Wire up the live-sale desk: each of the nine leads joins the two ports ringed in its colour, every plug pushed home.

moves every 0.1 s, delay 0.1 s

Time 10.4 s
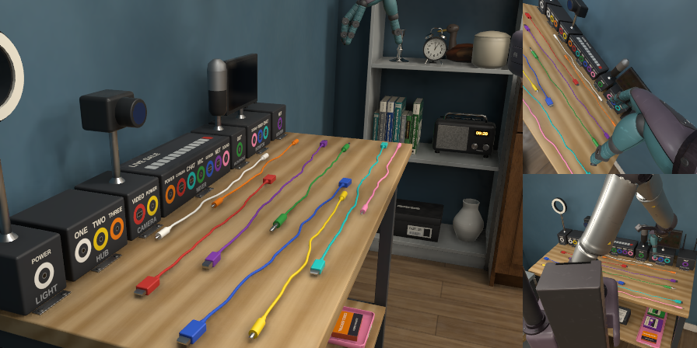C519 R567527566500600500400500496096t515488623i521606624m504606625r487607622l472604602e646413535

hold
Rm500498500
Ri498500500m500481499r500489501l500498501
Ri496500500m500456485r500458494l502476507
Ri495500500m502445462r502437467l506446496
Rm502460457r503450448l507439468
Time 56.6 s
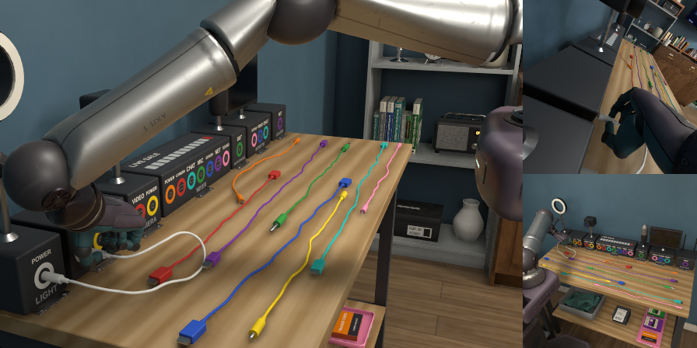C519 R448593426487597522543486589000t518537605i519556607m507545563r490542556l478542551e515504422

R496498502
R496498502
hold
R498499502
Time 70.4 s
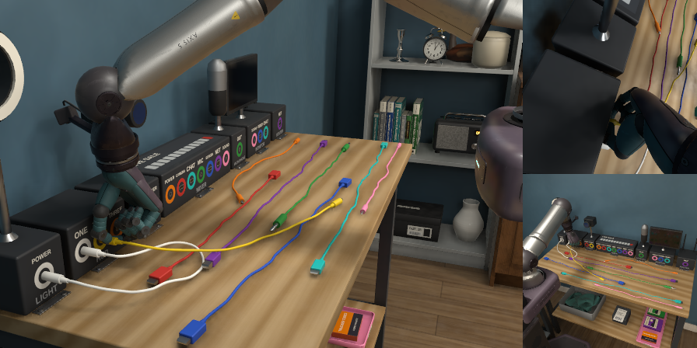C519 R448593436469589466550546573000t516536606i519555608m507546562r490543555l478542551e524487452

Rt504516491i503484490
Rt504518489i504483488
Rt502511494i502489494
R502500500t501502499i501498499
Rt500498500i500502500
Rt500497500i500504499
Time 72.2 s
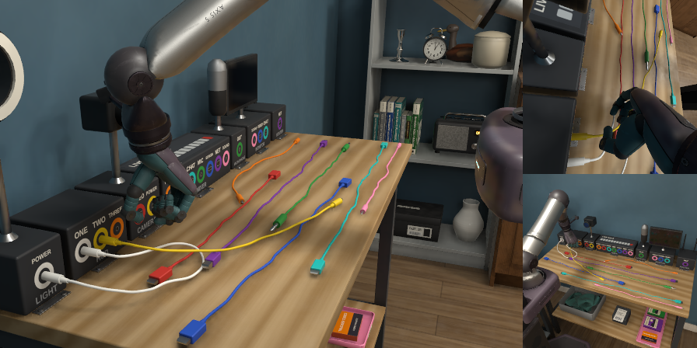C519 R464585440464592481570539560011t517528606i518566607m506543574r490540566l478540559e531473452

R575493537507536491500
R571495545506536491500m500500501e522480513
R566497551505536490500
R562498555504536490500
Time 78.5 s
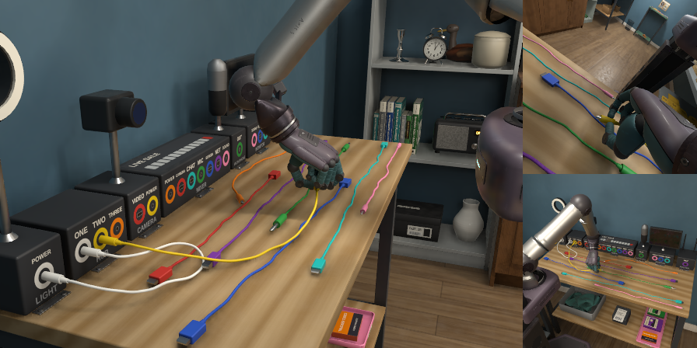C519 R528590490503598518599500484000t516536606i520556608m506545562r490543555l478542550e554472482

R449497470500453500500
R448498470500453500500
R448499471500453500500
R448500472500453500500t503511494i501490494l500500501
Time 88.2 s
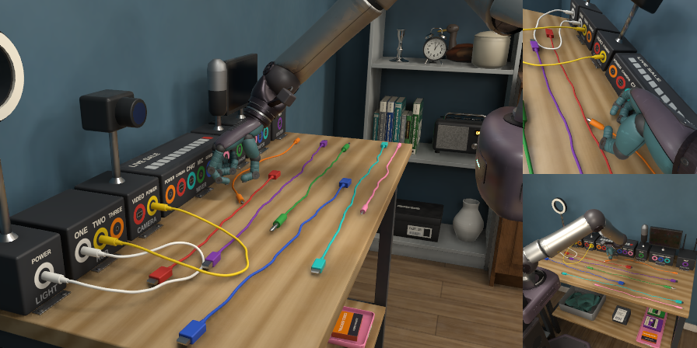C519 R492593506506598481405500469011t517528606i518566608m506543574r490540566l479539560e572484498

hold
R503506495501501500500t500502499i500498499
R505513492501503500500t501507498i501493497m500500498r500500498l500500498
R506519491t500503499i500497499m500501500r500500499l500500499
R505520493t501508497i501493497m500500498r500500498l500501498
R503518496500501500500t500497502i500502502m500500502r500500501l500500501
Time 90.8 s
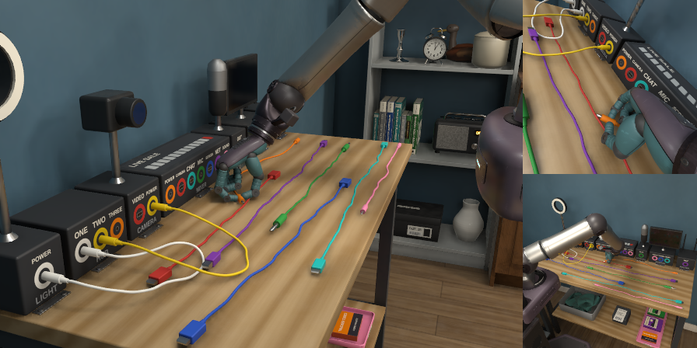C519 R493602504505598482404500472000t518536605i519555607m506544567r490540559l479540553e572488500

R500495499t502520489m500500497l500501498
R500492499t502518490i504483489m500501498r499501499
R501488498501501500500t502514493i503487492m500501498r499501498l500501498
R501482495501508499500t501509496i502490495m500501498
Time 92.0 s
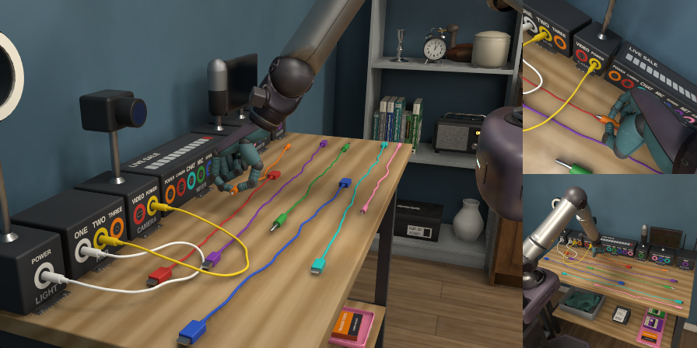C519 R493589481506597476409515538000t517536606i519556608m506545562r490544556l478542551e564462480

R489497460497532494500
R489498465497528495500
R488499467497526496500t503515491i503485490
R486499467496527496500t503517490i503483489e460509395
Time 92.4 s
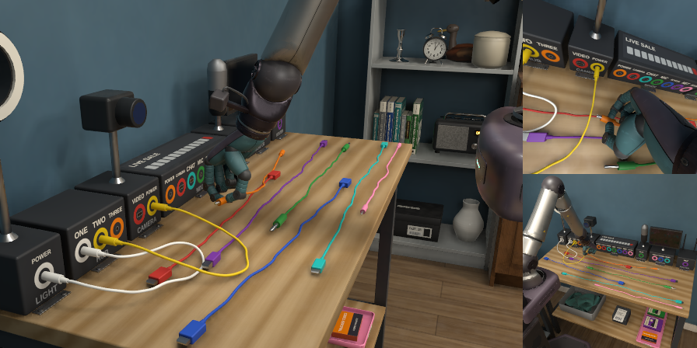C519 R489589468504595471430524568000t517536606i519556608m506545562r490544556l478542551e546455453

R484499467496527497500t504519488i504482487e467517393
R482499466495529497500t503516491i503484490r500500499l500500499e474527393
R477501462494534497500t502512494i502488493e481540392
R470502460492539497500t502509496i502491495
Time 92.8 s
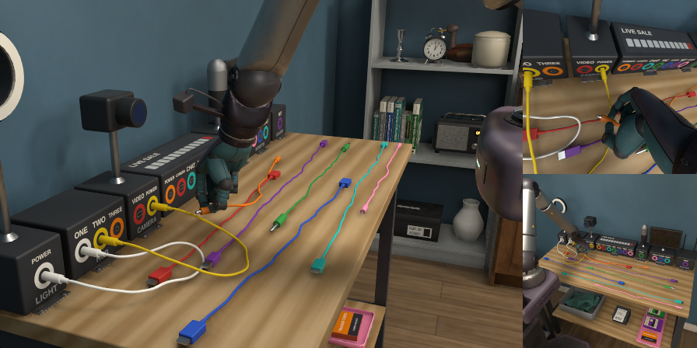C519 R483589456497594465456530585000t517536606i519556608m506545562r490543555l478542550e535459420

R462504461492543497500t502511494i502489493l501500500
R457506467492543499500t502513493i501487492l501500501
R456507478492541500500t503515491i502485490r500500501
R459508489492537501500t503517490i503484489
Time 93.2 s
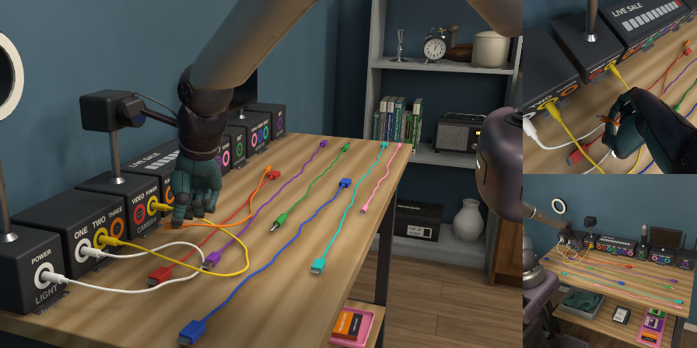C519 R469591444481590461500540592000t517536606i520556608m506545562r490543555l478542550e530476390

R466506498493531501500t504519488i503482487
R475505503495523501500t503520487i503481486
R486502503497513501500
Rt503519488i504482487
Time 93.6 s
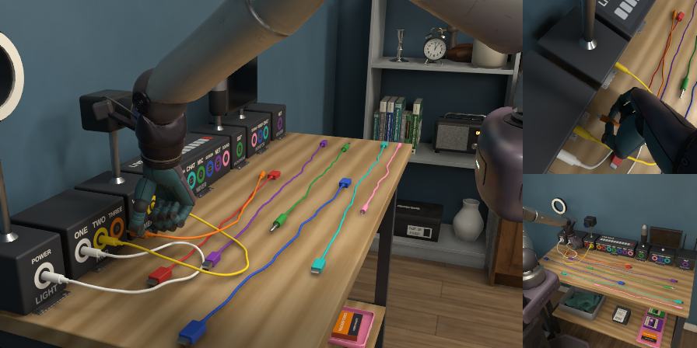C519 R458593442469588463528546585000t517536606i519556608m506545562r490543556l478542551e526489387

R499499501499502501500t503515491i503485490r500500499
Rt502511495i502489494m500500499l500500499
Rt502509496i502491495
Rm500500501
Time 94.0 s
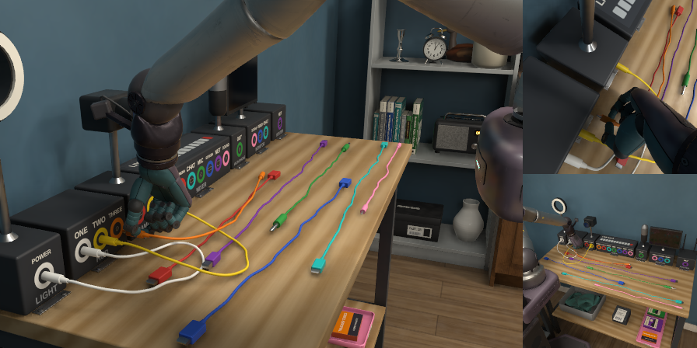C519 R457593443466587464532547582000t517536606i519556608m506545562r490543556l478542550e525490387

Rm500500501
R502499501
R502499502
hold
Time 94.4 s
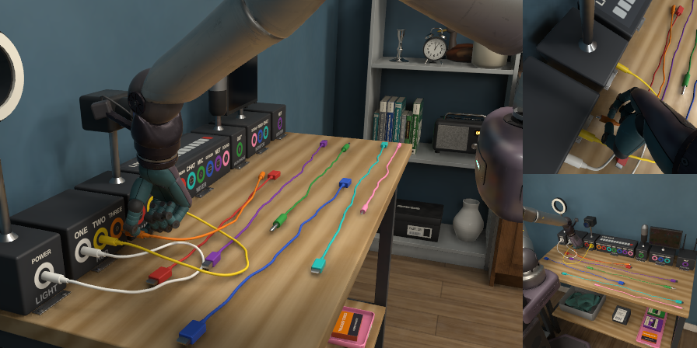C519 R457593443466587463532547582000t517535606i520556608m506545562r490543555l478542550e525490388

hold
hold
R500499502500507499500
R499499504499512497500
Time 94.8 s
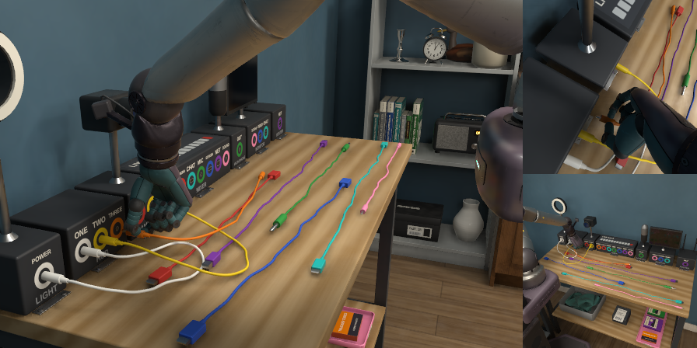C519 R457593443466587463532547582000t517535606i520556608m506545562r490543555l478542550e525490388

R498499504499512497500
R497499504499509498500
R497499503
R497499502
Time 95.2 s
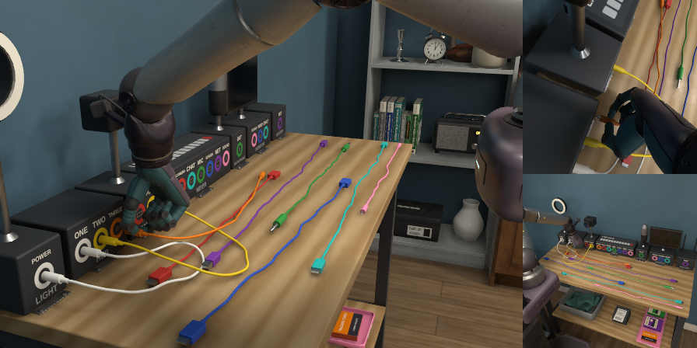C519 R456593444464587467543547577000t517535606i520556608m506545562r490543555l478542550e524492388

R497499502
R497499502
R497499502
R496499502
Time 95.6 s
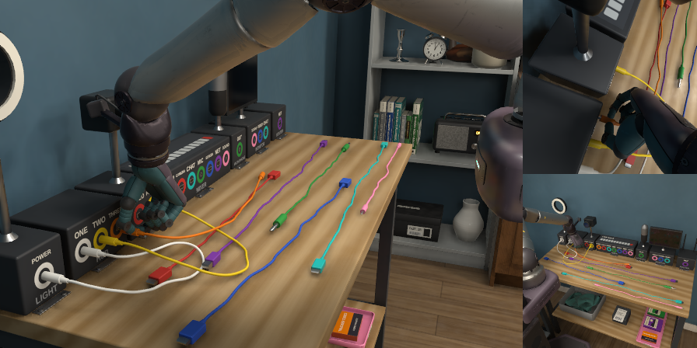C519 R454593445464587467544547577000t517535606i520556608m506545562r490543555l478542550e524493389

R496499502
R496498502
Rt504512494i501488493l501500501
Rt504514492i501487491
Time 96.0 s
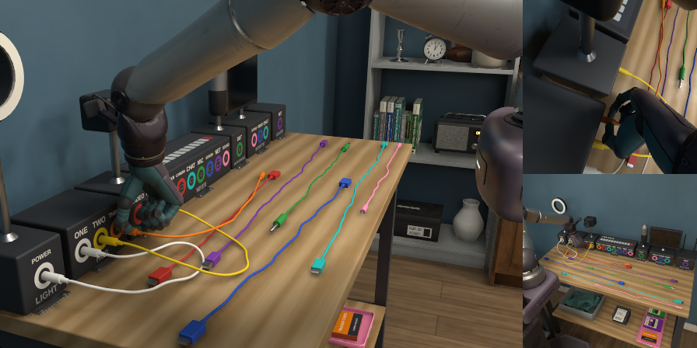C519 R453593445464587467544547576000t517535606i520556608m506545562r490543555l478542550e523494390

Rt504516491i502485490
Rt505518489i503484488
Rt505520488i503482487
Rt505521487
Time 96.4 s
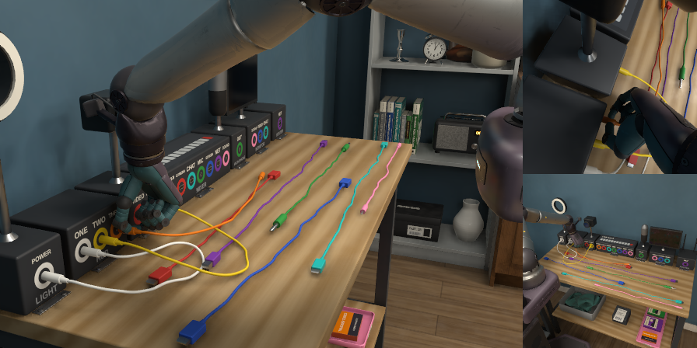C519 R453593445464587467544547576000t517536606i519556608m506545562r490543555l478542551e523494390

hold
R499499502
R497499502
R495499503
R493498503e497508502
R492497504
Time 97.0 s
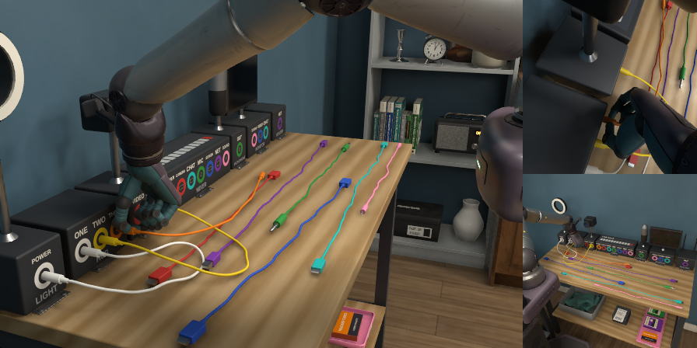C519 R452593445464587467544547576000t516536606i519556608m506545562r490543555l478542551e523495390

R491497503
R491497503
hold
R495497503
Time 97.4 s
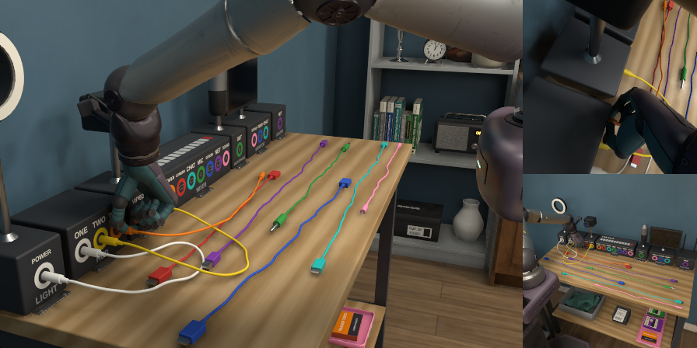C519 R451593446465588467545547576000t515536606i519556608m506545562r490543555l478542551e522496391

R500498502t505519488i504480486
R504499501
hold
R503499501
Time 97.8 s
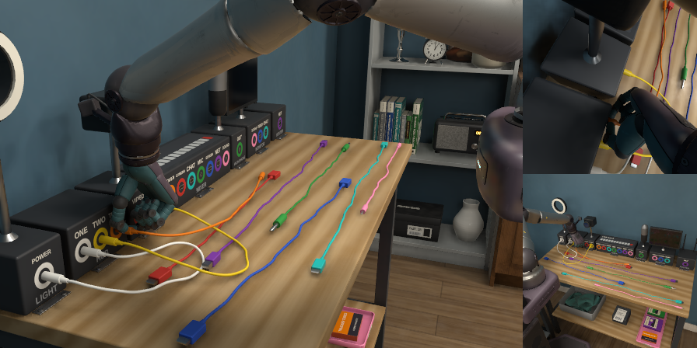C519 R451593446464587468545547576000t515536606i519556608m506545562r490543555l478542551e522496391

hold
hold
Rt503513493i502488493
Rt500502499i500497499
R502499501t500498500i500501500
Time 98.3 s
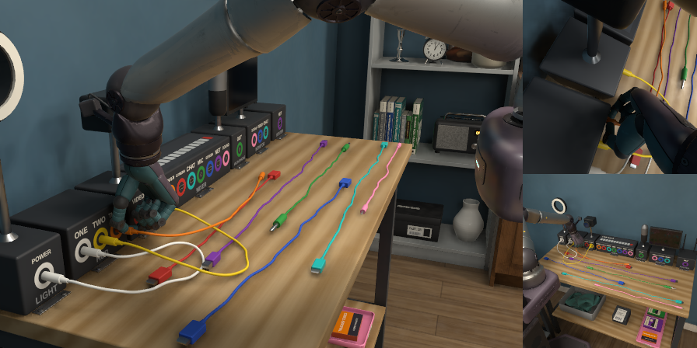C519 R451593446464587468544547577000t516536606i519556608m506545562r490543555l478542551e523496390

Rt500497500i500504500
Rt501494500i500509499m500499502r500499501l500499501
Rt501492500i499510499m500499506r500499502
Rt501495500i499506500r500498506l501498505
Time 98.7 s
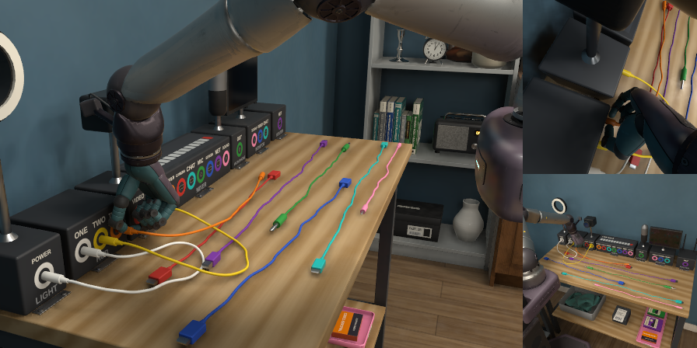C519 R451593446464587468544547577009t516530607i518562608m506545564r490543556l478542551e523496390

Rt501499500m500500506r500499504l500499504
R504496501501500500500i500499500m500500506r500499506l501499506
R511489502503499498500m500499505r500499505
R523481504506498496500l501499503
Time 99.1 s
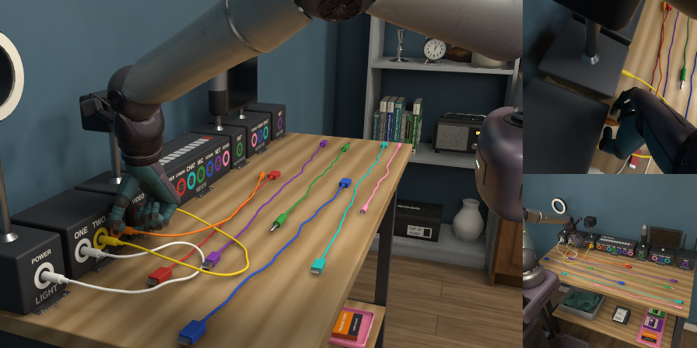C519 R452592446464588468544546577013t517527607i518566608m506544572r490541563l479540557e523495390

R539475508510496494500t500501500
R555473512514495492500m500500501r500500501l500500501
R567475515517494491500e529485459
R575478516518493491500e532490456
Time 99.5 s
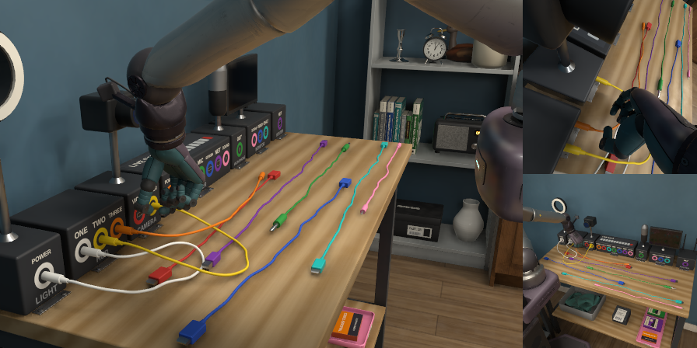C519 R463586448470592475544536582012t517528607i518566608m506543574r490540565l479539559e528490383

R579481518519493490500
R578482518519493491500
R570484516517494492500
R555487513514495494500
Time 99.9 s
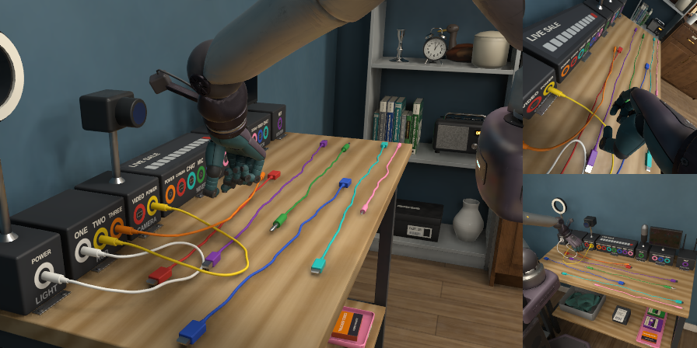C519 R491579455483598496539511592011t517528607i518566608m506543574r490540566l479539559e539487369

R534492508
hold
hold
hold
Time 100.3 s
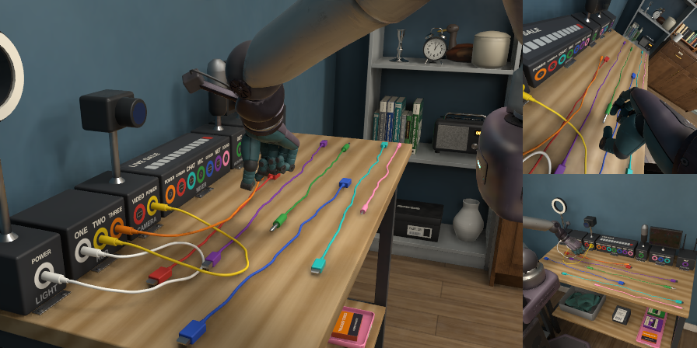C519 R502576458487599505536500593011t517528607i518566608m506543574r490540566l479539559e545487362

hold
hold
B500495500
B500483500
B500469500
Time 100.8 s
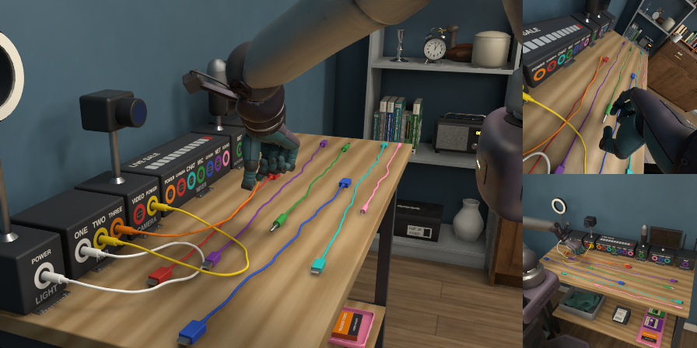C519 R502576458487599505536500593011t517528607i518566608m506543574r490540566l479539559e545487362

B500456500
B500446500
B500441500
B500439500
